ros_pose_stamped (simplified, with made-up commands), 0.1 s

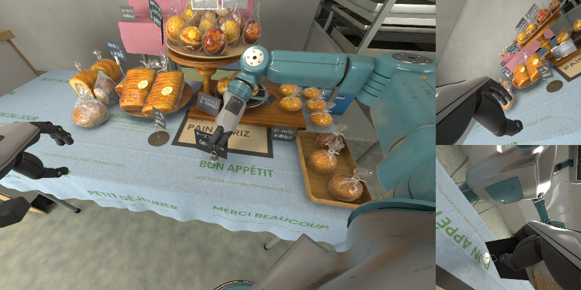R 480 -208 81, 17 38 -91, -60 77 21, 0, tips 15 40 124, 21 52 125, 4 50 125. L 587 97 151, 39 -18 -91, -82 39 -42, 47, tips 15 -16 124, 21 -78 125, 4 -78 125. Camera 238 -45 417, 53 -38 -76, -58 -82 0
right_pose: {position: {x: 0.4797, y: -0.2083, z: 0.0815}, orientation: {x: -0.297, y: 0.931, z: 0.160, w: 0.144}}
right_gripper: {position: 0.0000}
right_thumb: {thumb_x: 0.0155, thumb_y: 0.0396, thumb_z: 0.1238}
right_index: {index_x: 0.0207, index_y: 0.0524, index_z: 0.1247}
right_middle: {middle_x: 0.0040, middle_y: 0.0504, middle_z: 0.1252}
left_pose: {position: {x: 0.5869, y: 0.0971, z: 0.1509}, orientation: {x: -0.523, y: 0.824, z: -0.183, w: 0.117}}
left_gripper: {position: 0.0466}
left_thumb: {thumb_x: 0.0148, thumb_y: -0.0162, thumb_z: 0.1242}
left_index: {index_x: 0.0209, index_y: -0.0778, index_z: 0.1250}
left_middle: {middle_x: 0.0041, middle_y: -0.0779, middle_z: 0.1252}

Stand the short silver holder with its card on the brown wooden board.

right_pose: {position: {x: 0.4797, y: -0.2083, z: 0.0945}, orientation: {x: -0.296, y: 0.931, z: 0.160, w: 0.144}}
right_thumb: {thumb_x: 0.0156, thumb_y: 0.0477, thumb_z: 0.1209}
right_index: {index_x: 0.0204, index_y: 0.0479, index_z: 0.1229}
right_middle: {middle_x: 0.0043, middle_y: 0.0481, middle_z: 0.1238}
left_pose: {position: {x: 0.5870, y: 0.0970, z: 0.1507}, orientation: {x: -0.523, y: 0.824, z: -0.183, w: 0.117}}
left_gripper: {position: 0.0470}
left_thumb: {thumb_x: 0.0149, thumb_y: -0.0159, thumb_z: 0.1242}
left_index: {index_x: 0.0209, index_y: -0.0772, index_z: 0.1250}
left_middle: {middle_x: 0.0041, middle_y: -0.0772, middle_z: 0.1252}
